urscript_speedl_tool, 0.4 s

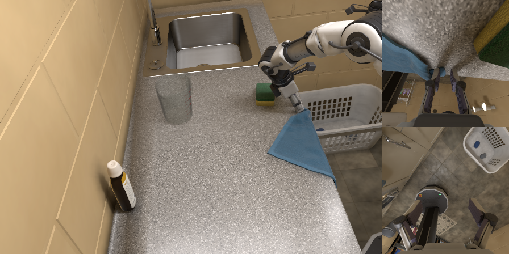R 559 705 1073, 0 100 0, 70 0 72, 96. L 276 782 885, 44 90 5, -14 1 99, 23. Camera 803, -8 69 72, 99 11 0

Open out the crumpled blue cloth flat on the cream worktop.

speedl(in_tool([0.000, 0.000, 0.000, 0.00, 0.00, 0.00]), a=5) # right
rq_move(0) # right
speedl(in_tool([-0.004, 0.020, 0.002, 0.01, -0.03, -0.01]), a=5) # left
rq_move(194) # left
